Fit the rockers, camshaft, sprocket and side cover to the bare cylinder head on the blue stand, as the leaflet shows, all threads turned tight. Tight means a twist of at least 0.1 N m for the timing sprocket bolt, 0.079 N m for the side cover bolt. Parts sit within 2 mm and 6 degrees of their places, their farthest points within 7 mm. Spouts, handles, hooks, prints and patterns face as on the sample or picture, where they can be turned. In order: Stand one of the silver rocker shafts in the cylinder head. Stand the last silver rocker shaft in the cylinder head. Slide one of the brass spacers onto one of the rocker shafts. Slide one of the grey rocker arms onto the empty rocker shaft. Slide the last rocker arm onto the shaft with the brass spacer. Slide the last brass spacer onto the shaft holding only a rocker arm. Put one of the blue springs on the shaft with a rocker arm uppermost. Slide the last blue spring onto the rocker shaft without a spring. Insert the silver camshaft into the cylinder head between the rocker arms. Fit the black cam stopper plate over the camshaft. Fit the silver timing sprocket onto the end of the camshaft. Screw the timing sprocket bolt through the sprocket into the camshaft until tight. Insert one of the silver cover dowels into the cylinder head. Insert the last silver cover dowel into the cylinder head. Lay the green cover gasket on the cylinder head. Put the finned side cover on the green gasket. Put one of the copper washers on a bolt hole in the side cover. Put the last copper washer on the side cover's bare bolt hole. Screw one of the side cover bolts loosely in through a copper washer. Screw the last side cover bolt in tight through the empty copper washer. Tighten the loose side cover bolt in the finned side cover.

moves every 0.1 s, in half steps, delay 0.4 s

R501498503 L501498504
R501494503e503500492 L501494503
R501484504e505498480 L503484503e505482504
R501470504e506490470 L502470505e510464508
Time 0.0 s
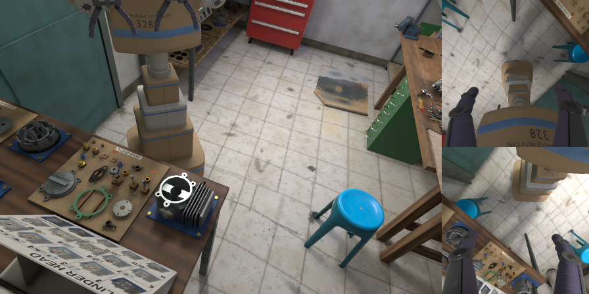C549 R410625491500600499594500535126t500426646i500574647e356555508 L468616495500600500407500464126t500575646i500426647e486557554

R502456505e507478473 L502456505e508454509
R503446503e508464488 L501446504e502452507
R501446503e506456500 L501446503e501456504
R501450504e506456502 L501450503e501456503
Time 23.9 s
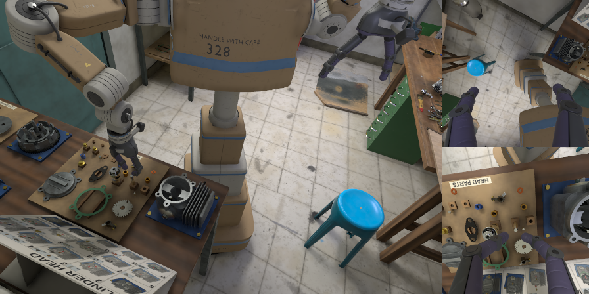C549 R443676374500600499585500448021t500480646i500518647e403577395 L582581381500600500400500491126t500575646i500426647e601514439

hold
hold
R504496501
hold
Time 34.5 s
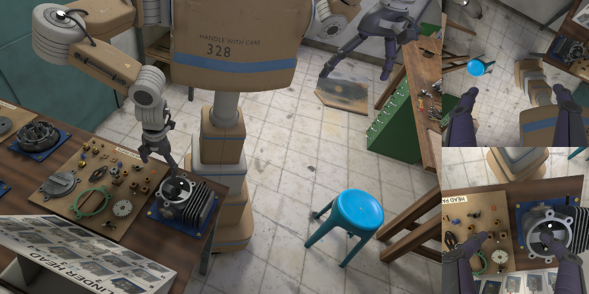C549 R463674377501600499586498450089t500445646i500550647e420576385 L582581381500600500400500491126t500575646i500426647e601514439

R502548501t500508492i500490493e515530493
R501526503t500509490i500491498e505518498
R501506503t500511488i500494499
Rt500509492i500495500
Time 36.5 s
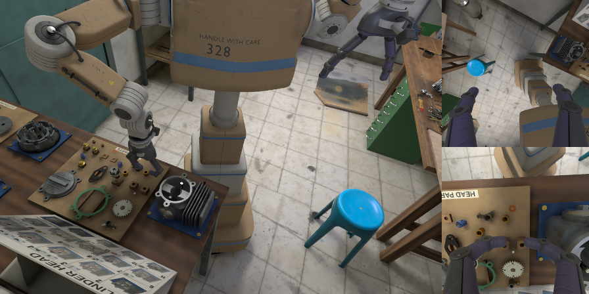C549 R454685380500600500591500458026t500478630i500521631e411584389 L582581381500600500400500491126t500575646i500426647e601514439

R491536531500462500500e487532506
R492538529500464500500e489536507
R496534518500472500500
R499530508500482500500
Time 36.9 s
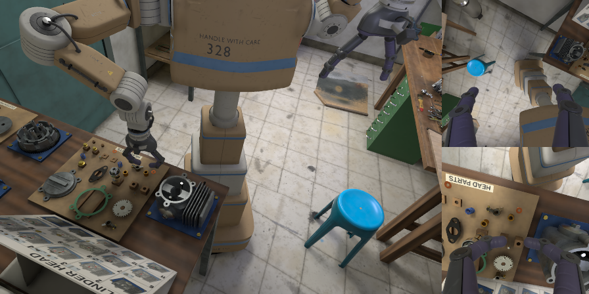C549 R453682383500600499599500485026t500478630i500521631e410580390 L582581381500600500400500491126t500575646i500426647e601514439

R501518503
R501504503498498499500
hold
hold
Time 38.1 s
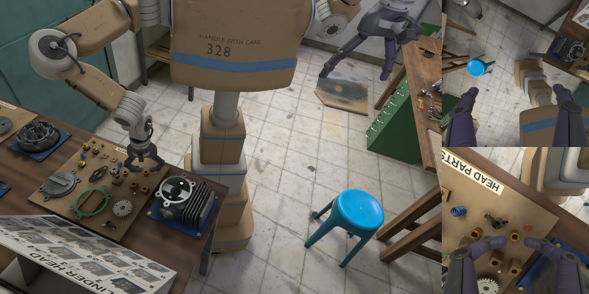C549 R451697388500600500599500510026t500478630i500521631e409592392 L582581381500600500400500491126t500575646i500426647e601514439

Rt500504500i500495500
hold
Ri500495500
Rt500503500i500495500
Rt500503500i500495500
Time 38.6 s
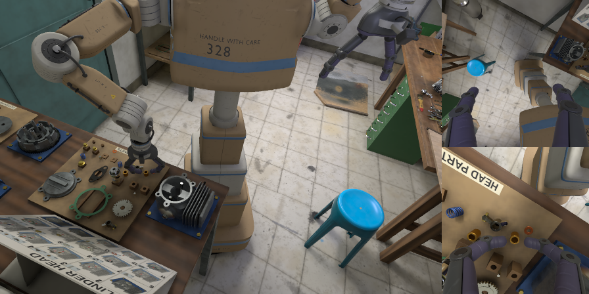C549 R451699388500600499599501510026t500479630i500521631e410593391 L582581381500600500400500491126t500575646i500426647e601514439

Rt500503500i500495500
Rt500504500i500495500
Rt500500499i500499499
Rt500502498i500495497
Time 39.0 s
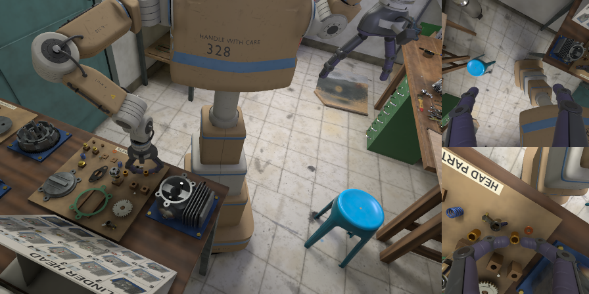C549 R451699388500600499599500510016t500483630i500515631e410593391 L582581381500600500400500491126t500575646i500426647e601514439

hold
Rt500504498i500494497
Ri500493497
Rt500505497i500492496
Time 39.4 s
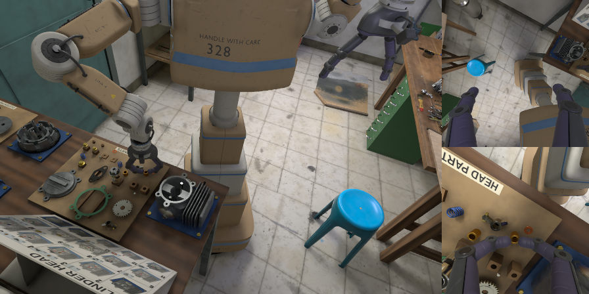C549 R451698388500600499599500510010t500485630i500512631e410593391 L582581381500600500400500491126t500575646i500426647e601514439

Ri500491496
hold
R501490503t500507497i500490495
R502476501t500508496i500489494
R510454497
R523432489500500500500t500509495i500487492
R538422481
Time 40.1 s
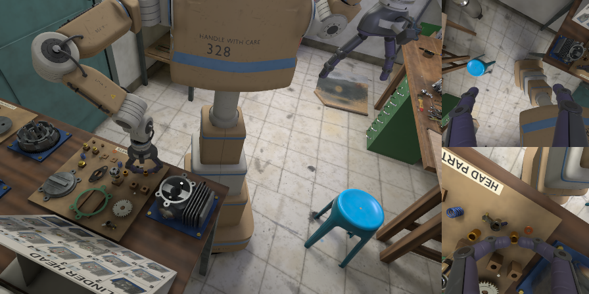C549 R451698388500600499599501510010t500485630i500511631e410593391 L582581381500600500400500491126t500575646i500426647e601514439

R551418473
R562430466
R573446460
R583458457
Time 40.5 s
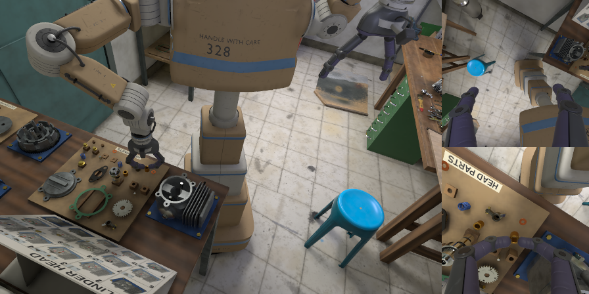C549 R454688386500600499599500510010t500485630i500511631e410588390 L582581381500600500400500491126t500575646i500426647e601514439

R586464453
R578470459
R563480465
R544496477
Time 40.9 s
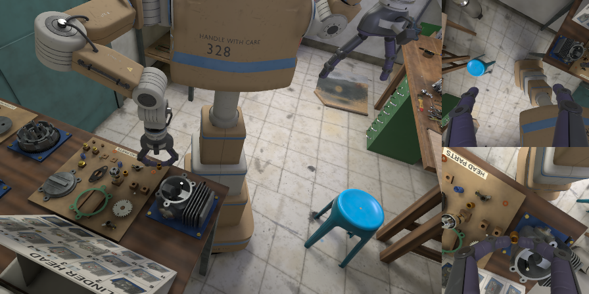C549 R468675378500600499599500510010t500485630i500511631e420579385 L582581381500600500400500491126t500575646i500426647e601514439

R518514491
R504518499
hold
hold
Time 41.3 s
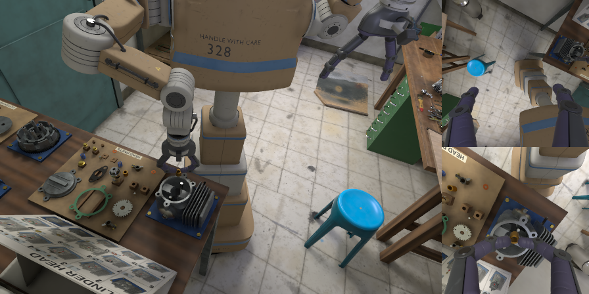C549 R483670369499600500599501510010t500485630i500511631e436576380 L582581381500600500400500491126t500575646i500426647e601514439

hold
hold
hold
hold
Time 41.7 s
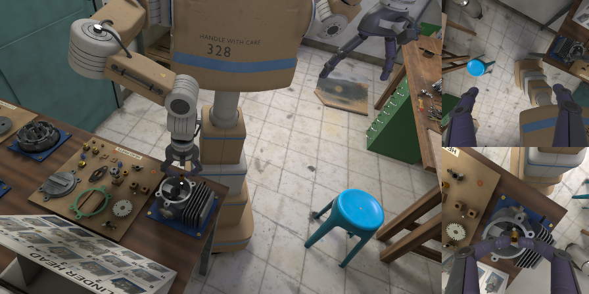C549 R485673369499600500599501510010t500485630i500511631e439578379 L582581381500600500400500491126t500575646i500426647e601514439

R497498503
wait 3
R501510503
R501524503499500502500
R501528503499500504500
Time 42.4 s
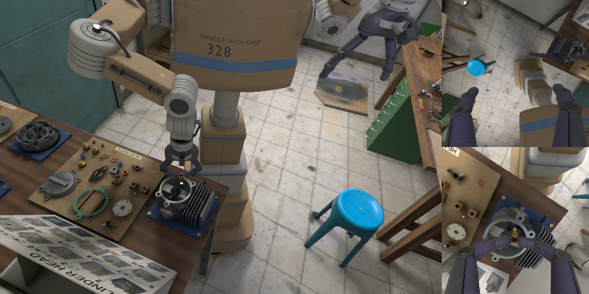C549 R484673369500600499599500510010t500485630i500511631e438578379 L582581381500600500400500491126t500575646i500426647e601514439

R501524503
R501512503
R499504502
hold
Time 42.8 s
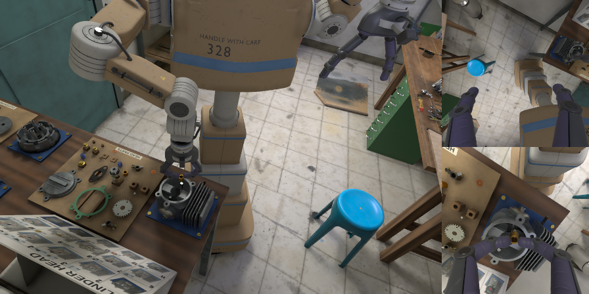C549 R484676369499600499599501510010t500485630i500511631e439580379 L582581381500600500400500491126t500575646i500426647e601514439

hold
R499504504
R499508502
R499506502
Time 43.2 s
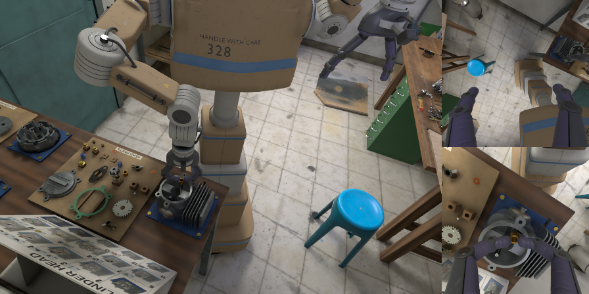C549 R485679368498600499599502510010t500485630i500511631e441583379 L582581381500600500400500491126t500575646i500426647e601514439

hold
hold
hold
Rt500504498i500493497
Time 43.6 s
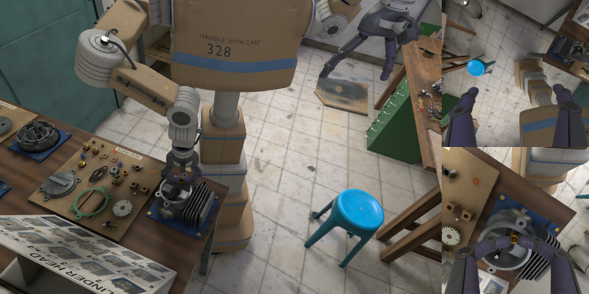C549 R485681369498600499599502510010t500485630i500511631e441584379 L582581381500600500400500491126t500575646i500426647e601514439

R499498502t500499500i500499500
Rt500498500i500502500
Rt500496500i500505500
Rt500498500i500506500
hold
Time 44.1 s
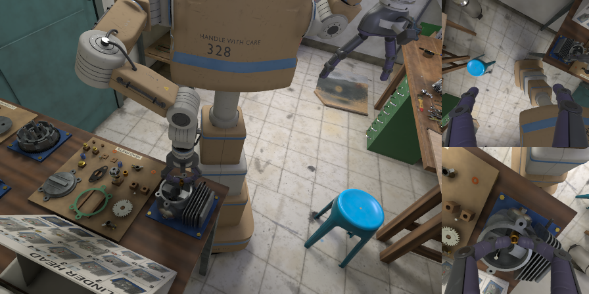C549 R485681369498600499599502510010t500485631i500511631e441584379 L582581381500600500400500491126t500575646i500426647e601514439

hold
hold
R499490502e505490498
R499480502
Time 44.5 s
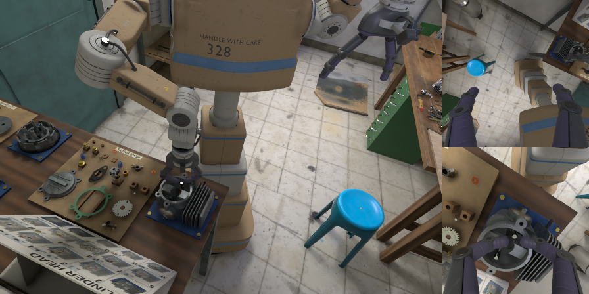C549 R484681368498600499599502510017t500482631i500516631e441584379 L582581381500600500400500491126t500575646i500426647e601514439

R501472503
R501472504
R499478502
hold
hold
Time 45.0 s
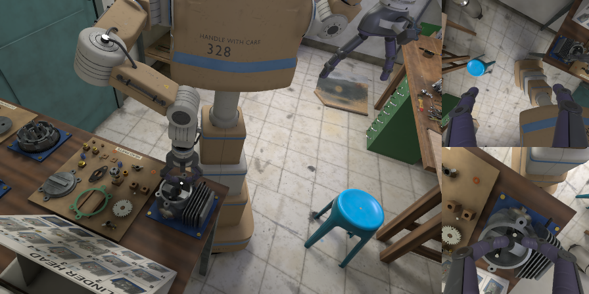C549 R484679368498600499599502510018t500482631i500517631e441582379 L582581381500600500400500491126t500575646i500426647e601514439

hold
R496484507500506500500t500496500i500504500
R487472513500514500500
R459484526501538498500
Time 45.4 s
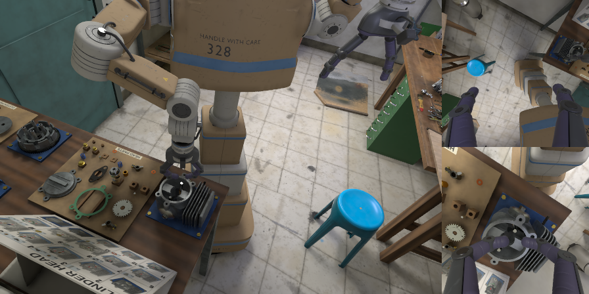C549 R484675368498600499599502510018t500482631i500517631e440580379 L582581381500600500400500491126t500575646i500426647e601514439

R429504541501564498500
R410518552501578498500e409518526
R405520554500582500500
R406518557500584500500
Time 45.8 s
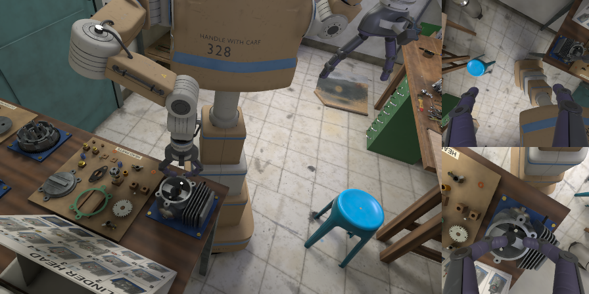C549 R483673369498600499600502505024t500479630i500520631e439578379 L582581381500600500400500491126t500575646i500426647e601514439

R408518557500586500500
R408522557500586500500
R415526551500580500500
R438542538500574500500
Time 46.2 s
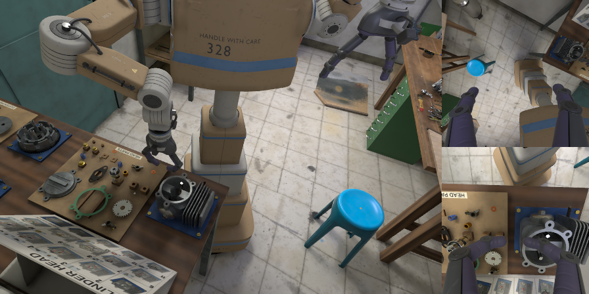C549 R466676379499600500589500455026t500478630i500521631e420581385 L582580381500600500400500491126t500575646i500426647e601514438

R470554519500560500500e482530521
R489550507500540500500
R499534502500522500500
R501516503
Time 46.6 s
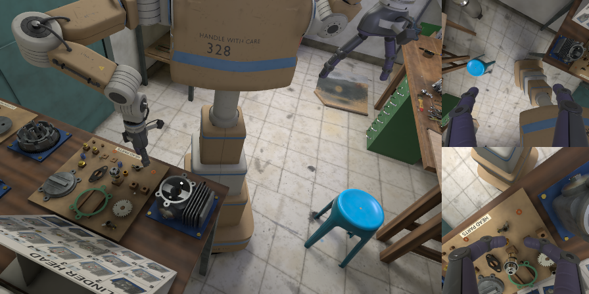C549 R447681390500600500546500411026t500478631i500521631e401586398 L582581381500600500400500491126t500575646i500426647e601514438

R501504503
hold
hold
hold
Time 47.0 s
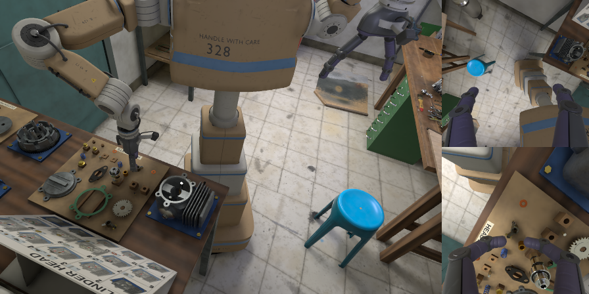C549 R443691392500600500515500401026t500478631i500521631e398592401 L582581381500600500400500491126t500575646i500426647e601514438

hold
hold
R503496503
R506496502
R504496501
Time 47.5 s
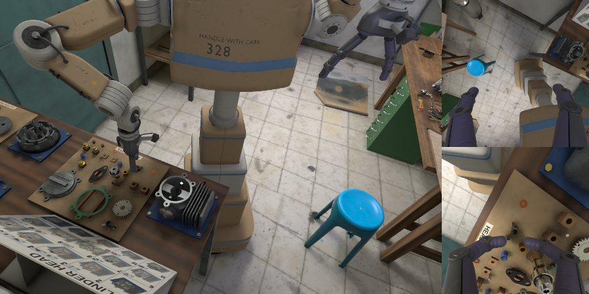C549 R443692392500600500515500401026t500478631i500521631e398593401 L582581381500600500400500491126t500575646i500426647e601514438

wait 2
R501512503
R503524503499502502500
R503528503
R501524503
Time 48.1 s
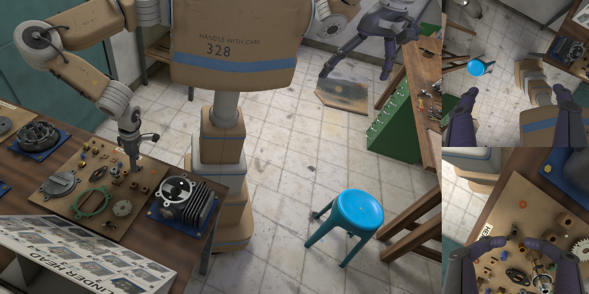C549 R443692392500600500515500401026t500478631i500521631e399593401 L582581381500600500400500491126t500575646i500426647e601514438

R501514503
hold
hold
hold
